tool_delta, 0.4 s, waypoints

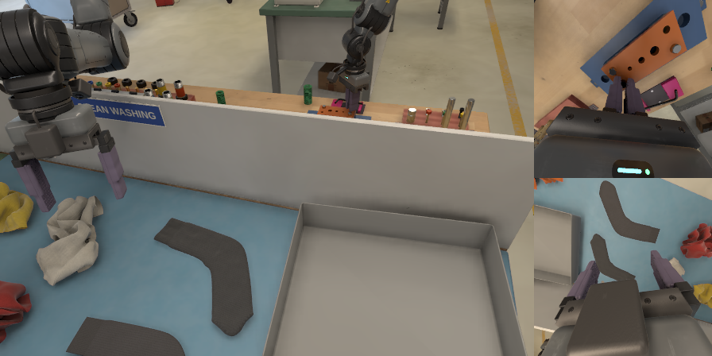R -300 342 376, 4 97 -24, -99 0 -16, 94. L 220 641 1047, 0 100 0, -38 0 92, 10. Base. Camera 727, -6 66 75, 100 9 0

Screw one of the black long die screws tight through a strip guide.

R500500500 L501499500500500500515 B500500500
